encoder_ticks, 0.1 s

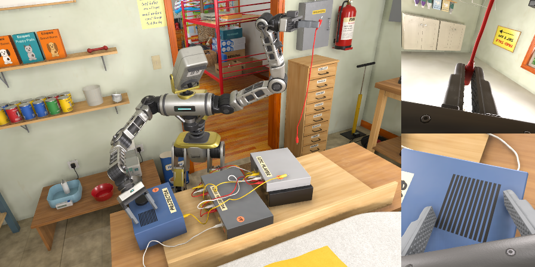R joints 69 17 -60 51 -94 59 -38, 657 -52 119, 34 60 -73, 86 -51 -3, 87. L joints 151 63 -72 81 -162 104 17, 261 603 748, 43 90 -6, -90 43 0, 10. Torso joints 396. Base. Camera 1393 415 897, -86 -23 -47, -20 97 -10
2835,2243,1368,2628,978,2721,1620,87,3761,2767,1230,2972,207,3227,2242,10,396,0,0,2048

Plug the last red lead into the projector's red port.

2828,2238,1350,2622,959,2719,1613,88,3769,2734,1258,2964,254,3240,2231,0,395,0,0,2048
